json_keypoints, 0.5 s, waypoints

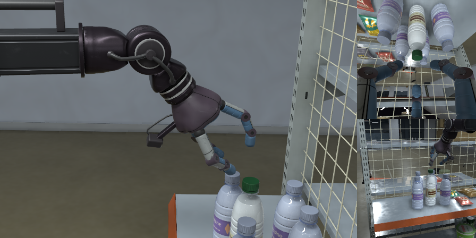R 848 150 1047, 62 12 -78, 22 92 31, 58, tips 0 -37 147, 32 19 147, -32 19 147. Camera 726 -594 1380, 3 94 -34, 100 -2 3
{"arm": {"points": [773.9, 136.0, 1140.2, 839.4, 114.0, 1034.6, 856.6, 186.1, 1059.1], "thumb": [0.0, -36.9, 146.7], "index": [32.1, 18.7, 146.8], "middle": [-32.1, 18.7, 146.8]}}

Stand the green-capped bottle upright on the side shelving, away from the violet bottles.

{"arm": {"points": [772.3, 136.0, 1092.9, 839.8, 114.0, 988.5, 856.6, 186.5, 1013.7], "thumb": [0.0, -37.1, 146.9], "index": [32.5, 18.8, 146.8], "middle": [-32.5, 18.8, 146.9]}}
